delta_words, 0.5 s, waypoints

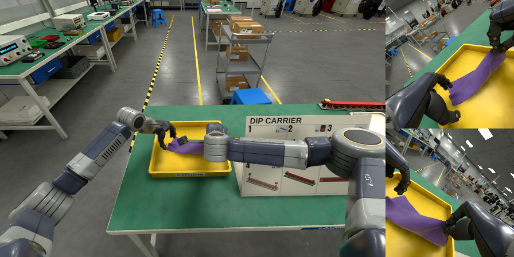R 74 506 465, 6 95 30, 12 -31 94, 0, tips 15 40 125, 23 45 124, 7 52 127, -10 43 56, -22 42 51. L -106 540 494, 16 99 -6, -37 1 -93, 59, tips 15 -11 125, 24 -84 125, 6 -87 125, -10 -40 66, -22 -39 60. Base. Head 0 43. Camera 613, 0 68 73, 100 0 0

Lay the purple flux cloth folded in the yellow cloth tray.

R right 0 tipaway 0t505541477i494486492m496477486r500500500l501499501 L right 6 down 3 away 12 ccw 2 tipleft 1 close 12t500495499i500509500m500510500r500501499l500500499 B500500500 E501500
